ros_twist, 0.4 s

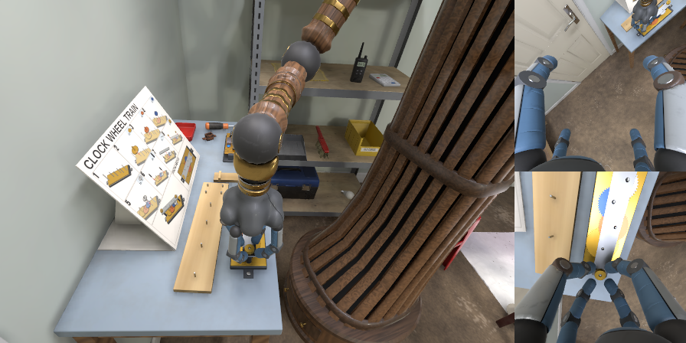R 582 111 78, 0 0 -100, -62 78 0, 30, tips 0 -25 179, 25 0 179, 0 25 179, -25 0 179. L 426 566 582, 49 -16 -86, -27 -96 2, 195, tips 0 110 179, 110 0 179, 0 -110 179, -110 0 179. Camera 720 447 575, -31 -73 -61, -94 35 6

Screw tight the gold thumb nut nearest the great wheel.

right_twist: {linear: {x: -0.002, y: 0.000, z: -0.002}, angular: {x: 0.00, y: 0.02, z: 2.01}}
right_gripper: {position: 0.031}
right_thumb: {thumb_x: 0.000, thumb_y: 0.000, thumb_z: 0.000}
right_index: {index_x: 0.000, index_y: 0.000, index_z: 0.000}
right_middle: {middle_x: 0.000, middle_y: 0.000, middle_z: 0.000}
right_ring: {ring_x: 0.000, ring_y: 0.000, ring_z: 0.000}
left_twist: {linear: {x: 0.000, y: 0.000, z: 0.000}, angular: {x: 0.00, y: 0.00, z: 0.00}}
left_gripper: {position: 0.195}
left_thumb: {thumb_x: 0.000, thumb_y: 0.000, thumb_z: 0.000}
left_index: {index_x: 0.000, index_y: 0.000, index_z: 0.000}
left_middle: {middle_x: 0.000, middle_y: 0.000, middle_z: 0.000}
left_ring: {ring_x: 0.000, ring_y: 0.000, ring_z: 0.000}
